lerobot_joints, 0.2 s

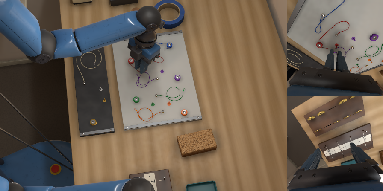R joints -4 8 100 0 -109 4, 482 -187 93, 0 0 -100, 0 100 0, 94. L joints 20 9 89 5 -107 -148, 442 324 37, -11 -13 -99, 77 -64 0, 13. Torso joints 727. Base. Camera 538 -501 1372, -5 47 -88, 100 7 -2
{"right_j1.pos": -4.0, "right_j2.pos": 8.4, "right_j3.pos": 100.3, "right_j4.pos": 0.0, "right_j5.pos": -108.7, "right_j6.pos": 4.1, "right_grip.pos": 100, "left_j1.pos": 19.6, "left_j2.pos": 8.6, "left_j3.pos": 89.5, "left_j4.pos": 5.2, "left_j5.pos": -106.5, "left_j6.pos": -148.4, "left_grip.pos": 13, "t1.pos": 726.7, "forward.pos": 0.0, "left.pos": 0.0, "turn_left.pos": 0.0}

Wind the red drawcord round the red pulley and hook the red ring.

{"right_j1.pos": -4.0, "right_j2.pos": 8.4, "right_j3.pos": 100.3, "right_j4.pos": 0.0, "right_j5.pos": -108.7, "right_j6.pos": 4.1, "right_grip.pos": 100, "left_j1.pos": 20.3, "left_j2.pos": 7.0, "left_j3.pos": 93.0, "left_j4.pos": 7.4, "left_j5.pos": -106.8, "left_j6.pos": -132.5, "left_grip.pos": 13, "t1.pos": 726.6, "forward.pos": 0.0, "left.pos": 0.0, "turn_left.pos": 0.0}
